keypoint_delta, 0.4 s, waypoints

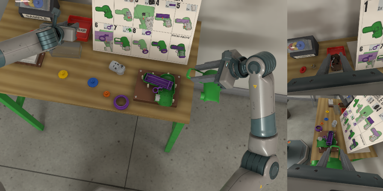R 210 993 464, -60 77 24, 37 0 93, 41. L -293 1047 712, 12 70 70, 99 0 -17, 37. Base. Camera 1150, 1 94 35, 100 -1 0

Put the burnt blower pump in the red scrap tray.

R500500500504500509496500491 L512522551465500505538500493 B500500500
